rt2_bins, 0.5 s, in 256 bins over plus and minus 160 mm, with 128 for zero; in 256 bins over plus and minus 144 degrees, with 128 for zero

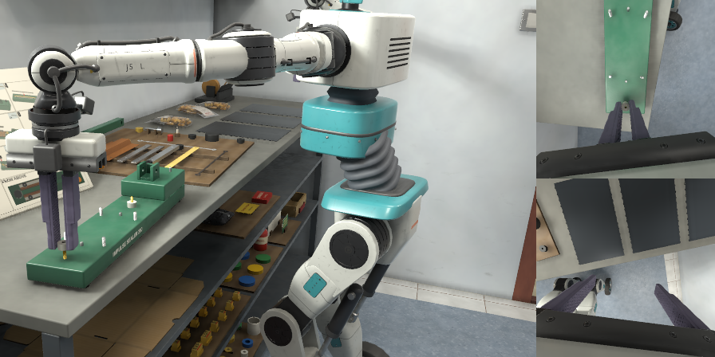R 360 -400 198, 0 0 -100, -13 -99 0, 128. L 178 804 68, 0 0 -100, -88 -48 0, 16. Base. Camera -461 1322 428, 46 -83 -30, -86 -50 5

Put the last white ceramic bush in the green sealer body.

0 128 128 128 128 128 128 0 128 128 118 128 128 128 255 128 128 128
